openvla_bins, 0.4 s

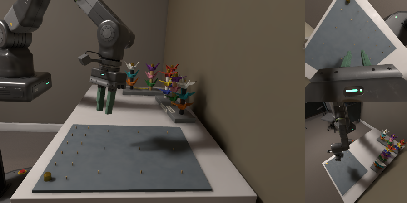R -150 22 672, -16 97 19, -80 -24 55, 30. Base. Camera 381, 7 -95 -31

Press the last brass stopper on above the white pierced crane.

88 159 71 123 127 131 69 128 128 128
